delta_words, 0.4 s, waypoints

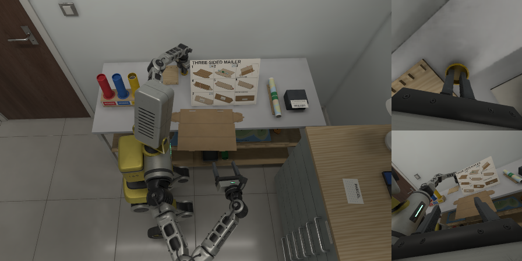R 118 1135 469, -21 21 95, 96 24 16, 80. L -87 1492 1310, 0 100 0, 69 0 -72, 14. Base. Camera 1508, 0 87 49, 100 0 0

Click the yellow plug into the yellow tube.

R right 0 tipaway 0 L right 3 down 4 away 3 tipaway 0 open 10 B500500500
